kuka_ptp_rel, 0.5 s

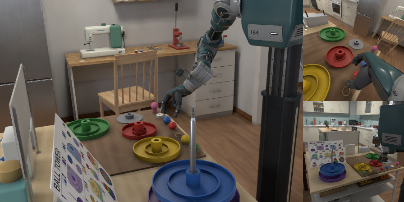R joints -37 41 -13 135 -19 -94 140, 267 -312 104, 42 0 -91, -8 -100 -4, 59, tips 15 10 124, 24 84 126, 6 84 126, -10 40 66, -22 39 59. Torso joints 792. Base. Camera 1191 637 616, -62 -71 -33, -74 67 -5

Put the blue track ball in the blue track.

PTP_REL {A1 -12.38, A2 0.41, A3 12.63, A4 -4.00, A5 5.56, A6 5.06, A7 8.06}
GRIP(58.9)
SET_torso({t1 -1.0})
